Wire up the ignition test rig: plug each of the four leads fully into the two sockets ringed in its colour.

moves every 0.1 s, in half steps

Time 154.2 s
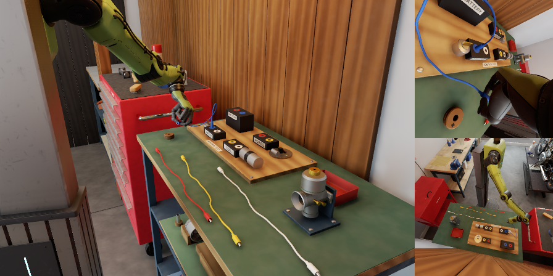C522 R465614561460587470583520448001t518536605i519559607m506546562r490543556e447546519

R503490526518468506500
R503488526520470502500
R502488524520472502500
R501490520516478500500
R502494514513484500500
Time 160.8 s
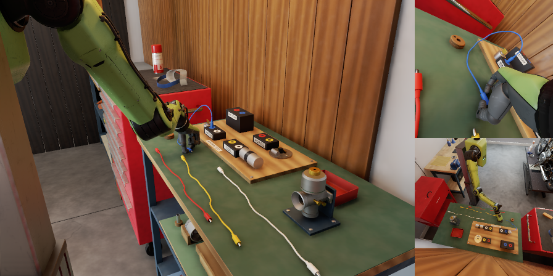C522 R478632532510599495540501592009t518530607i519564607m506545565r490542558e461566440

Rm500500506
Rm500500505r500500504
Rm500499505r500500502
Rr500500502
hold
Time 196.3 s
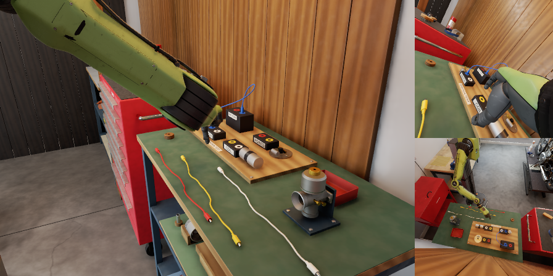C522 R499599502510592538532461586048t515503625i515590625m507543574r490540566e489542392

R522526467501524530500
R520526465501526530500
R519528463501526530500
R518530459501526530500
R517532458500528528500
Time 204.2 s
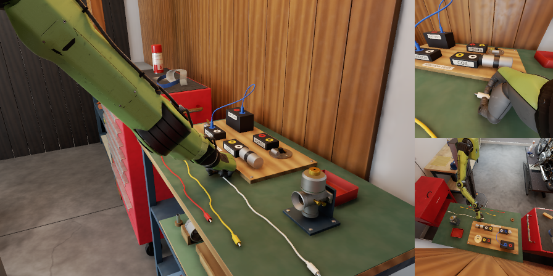C522 R504632487480586548593501537000t518537605i519559606m506543568r490540561e476554393

Rm500500497
Rm500500497r500501497
R498500501
R498488504t501509496m500501498r500501498
R496470511504498499500
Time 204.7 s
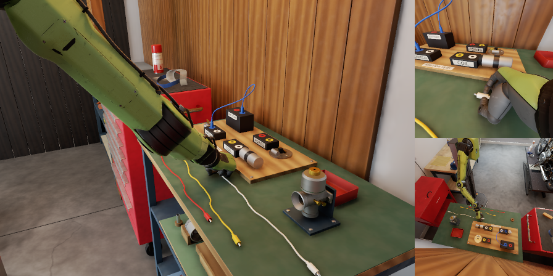C522 R504632488480585548593501536000t518537605i520559607m506544564r490541557e476554393

R490454529509492498500t501507496i500492496r500501499
R481448547513486497500t500504498i499495498m500501499
R471446568517482496500t500502499i499497498r500501499
R464448579517482496500
R459456589516482494500
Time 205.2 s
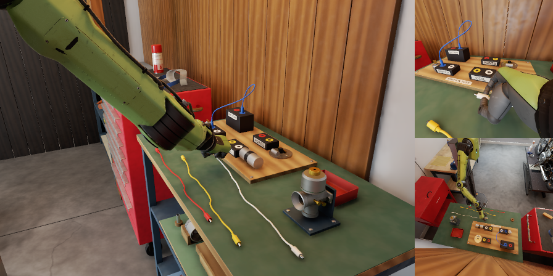C522 R498619501476580555588494547001t518536605i518559607m506545562r490543556e477552397

R456464591515480490500t501504498i501496498
R450470593513480487500
R447474593510480484500
R446478592503482479500
R449480589497482474500
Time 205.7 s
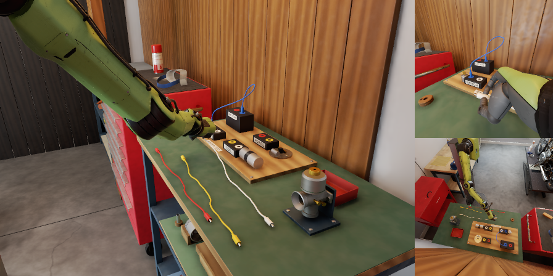C522 R486611525476578558577478560001t518536605i519559607m506545562r490543556e465553415

R460482577491482471500
R474484563487484469500
R496484542486484467500
R514486523489484468500
R530496493492484468500
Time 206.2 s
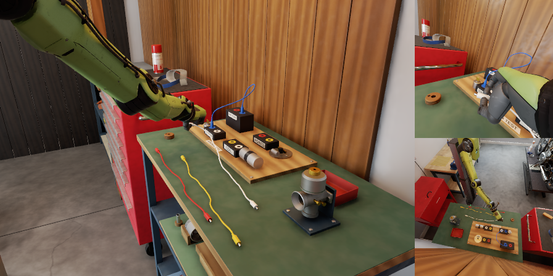C522 R481608539491588547559466573001t518536605i519559607m506545562r490543556e455545433

R539506472493484467500
R539512460493482467500
R534508456494480468500
R529502453494480468500
R523500452492482468500
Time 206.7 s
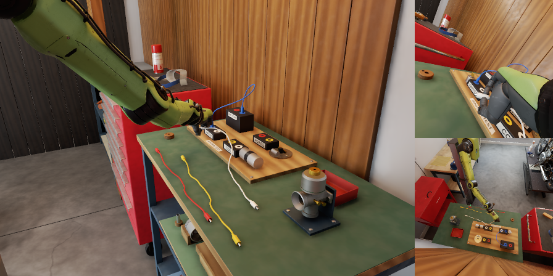C522 R491609530510590542535457583001t518536605i519559607m506545562r490543556e463550423

R517496452489482468500
R512494451487482469500
R506492451486484470500
R502492449483484470500
R498492447481486471500
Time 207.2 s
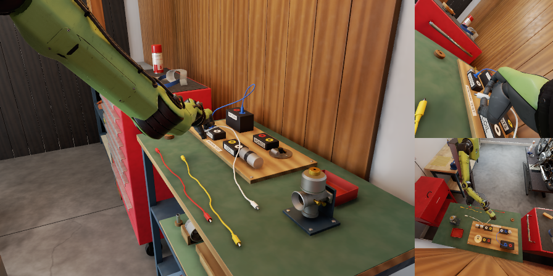C522 R495608517530589534509462592001t518536605i519559607m506545562r490543556e472552408

R494492445480486473500
R488492442477488472500
R486494439475488474500
R484494440477490475500
R483496442478490479500t500504499
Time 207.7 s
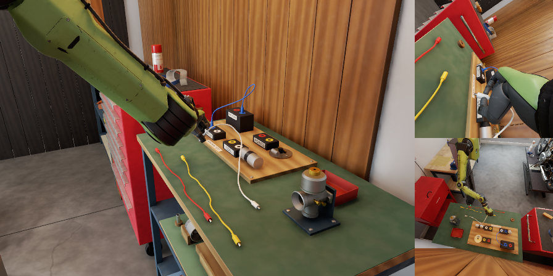C522 R493605501548585521491481598001t518536605i519559607m506545562r490543556e479551396

R486496449480492483500t500505498i500495498
R488498461484494487500t500504499
R492500478
hold
Ri501496498
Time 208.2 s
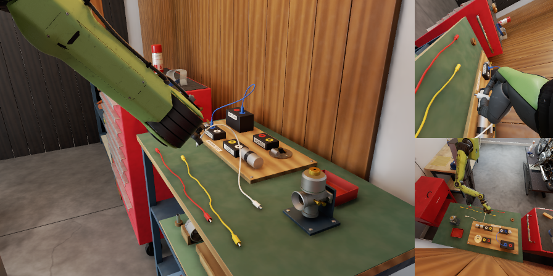C522 R491604493555582514486492599001t518536606i518558607m506545562r490543556e482550391

hold
hold
B502500499
B509500494
B520500486
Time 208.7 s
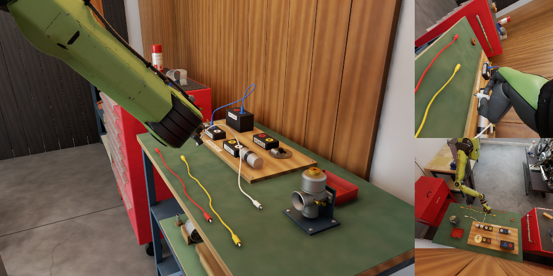C522 R492604493555582514487492599001t518536606i519558607m506545562r490543556e482550392

R500502503499500498500 B532499478
B542499471
B551498466
B558498461
R502500499 B565498456
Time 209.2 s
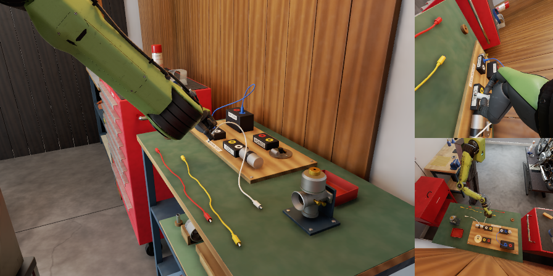C522 R503604503556582507497493600001t518536606i519558607m506545562r490543556e481550404

B568497454
B570497452
B569497453
B567497455
B563497457
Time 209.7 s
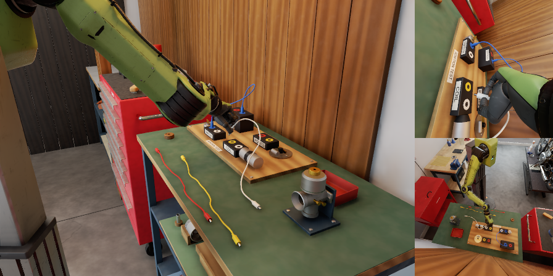C522 R521605517557582498514493599001t518536606i519558607m506545562r490543556e484549422

B557498462
B549498468
B540499473
B530499480
R497496497 B518499488
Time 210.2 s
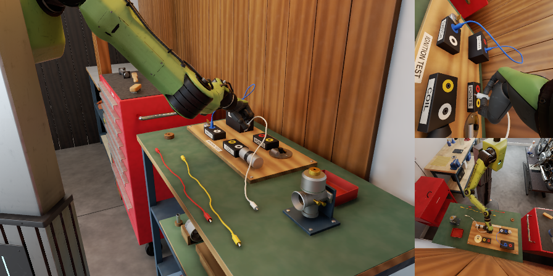C522 R535605525556582491525493597001t518536606i519558607m506545562r490543556e487550435

R497496500 B507500493
B501500490
R499498496 B499500477
R501500494 B500500460
B500500446
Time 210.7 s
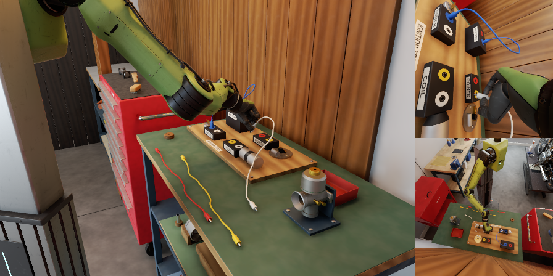C522 R541604516556582487532493595001t518536606i519558607m506545562r490543556e487550430

B500500435
R500500497 B500500428
B500500425
B500500426
B500500430
